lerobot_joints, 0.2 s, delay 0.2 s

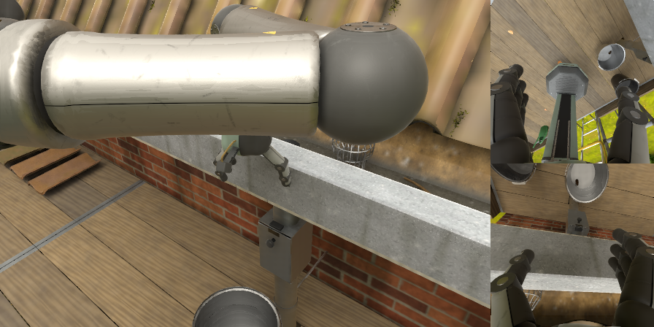R joints 88 108 -94 132 -75 -16 52, 330 -514 898, 25 -13 -96, 49 87 0, 110, tips 0 -65 145, 23 62 147, 0 63 147, -23 62 147. L joints 130 -3 -122 77 -66 46 -102, 559 -27 1086, 0 0 -100, 0 -100 0, 126, tips 0 76 145, 23 -74 147, 0 -74 147, -23 -74 147. Torso joints 707. Camera -295 -461 1352, 82 -4 -57, -9 -99 -6
{"right_j1.pos": 88.3, "right_j2.pos": 108.3, "right_j3.pos": -93.6, "right_j4.pos": 132.3, "right_j5.pos": -75.4, "right_j6.pos": -16.1, "right_j7.pos": 51.6, "right_grip.pos": 87, "right_thumb_x.pos": 0.0, "right_thumb_y.pos": -65.3, "right_thumb_z.pos": 145.1, "right_index_x.pos": 23.0, "right_index_y.pos": 62.5, "right_index_z.pos": 146.6, "right_middle_x.pos": 0.0, "right_middle_y.pos": 62.6, "right_middle_z.pos": 146.9, "right_ring_x.pos": -23.0, "right_ring_y.pos": 62.3, "right_ring_z.pos": 146.9, "left_j1.pos": 129.8, "left_j2.pos": -2.8, "left_j3.pos": -122.3, "left_j4.pos": 76.9, "left_j5.pos": -66.1, "left_j6.pos": 46.2, "left_j7.pos": -102.0, "left_grip.pos": 100, "left_thumb_x.pos": 0.0, "left_thumb_y.pos": 75.8, "left_thumb_z.pos": 144.9, "left_index_x.pos": 23.0, "left_index_y.pos": -74.1, "left_index_z.pos": 146.5, "left_middle_x.pos": 0.0, "left_middle_y.pos": -74.1, "left_middle_z.pos": 146.5, "left_ring_x.pos": -23.0, "left_ring_y.pos": -74.1, "left_ring_z.pos": 146.5, "t1.pos": 707.4}

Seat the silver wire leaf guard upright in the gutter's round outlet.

{"right_j1.pos": 73.8, "right_j2.pos": 112.6, "right_j3.pos": -69.7, "right_j4.pos": 125.4, "right_j5.pos": -76.8, "right_j6.pos": -5.2, "right_j7.pos": 44.6, "right_grip.pos": 88, "right_thumb_x.pos": 0.0, "right_thumb_y.pos": -65.2, "right_thumb_z.pos": 145.2, "right_index_x.pos": 23.0, "right_index_y.pos": 62.1, "right_index_z.pos": 146.5, "right_middle_x.pos": 0.0, "right_middle_y.pos": 62.9, "right_middle_z.pos": 146.8, "right_ring_x.pos": -23.0, "right_ring_y.pos": 62.2, "right_ring_z.pos": 146.7, "left_j1.pos": 129.9, "left_j2.pos": -2.9, "left_j3.pos": -122.4, "left_j4.pos": 76.8, "left_j5.pos": -66.1, "left_j6.pos": 46.4, "left_j7.pos": -102.0, "left_grip.pos": 100, "left_thumb_x.pos": 0.0, "left_thumb_y.pos": 75.8, "left_thumb_z.pos": 144.9, "left_index_x.pos": 23.0, "left_index_y.pos": -74.1, "left_index_z.pos": 146.5, "left_middle_x.pos": 0.0, "left_middle_y.pos": -74.1, "left_middle_z.pos": 146.5, "left_ring_x.pos": -23.0, "left_ring_y.pos": -74.1, "left_ring_z.pos": 146.5, "t1.pos": 706.5}
